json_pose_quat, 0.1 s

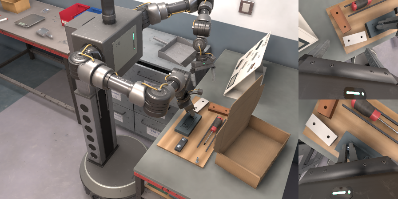R 504 29 67, 32 28 -91, 66 -75 0, 8. L 495 210 146, 32 -28 -90, -65 -76 0, 110. Base. Camera 813 -1037 1114, -35 66 -66, 88 47 0
{"right": {"position": [0.504, 0.029, 0.067], "rotation": [0.079, -0.913, -0.345, -0.203], "gripper": 0.008}, "left": {"position": [0.495, 0.210, 0.146], "rotation": [0.075, 0.914, -0.341, 0.206], "gripper": 0.110}, "base": [0.000, 0.000, 0.000]}

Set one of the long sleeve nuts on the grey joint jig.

{"right": {"position": [0.505, 0.027, 0.066], "gripper": 0.000}}
